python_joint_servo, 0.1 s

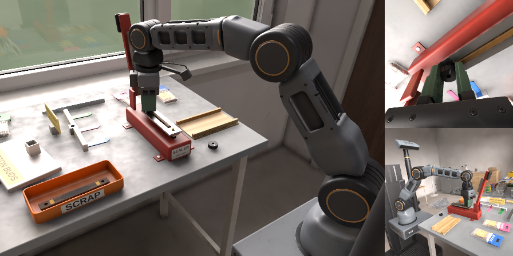R joints -22 34 69 0 77 137, 562 201 86, 0 1 -100, -90 44 0, 23. Torso joints 240. Camera -149 563 504, 69 -50 -53, -56 -83 5
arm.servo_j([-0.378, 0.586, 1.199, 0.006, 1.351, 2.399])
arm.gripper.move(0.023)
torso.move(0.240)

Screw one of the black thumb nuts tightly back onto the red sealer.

arm.servo_j([-0.378, 0.589, 1.194, 0.000, 1.359, 2.784])
arm.gripper.move(0.034)
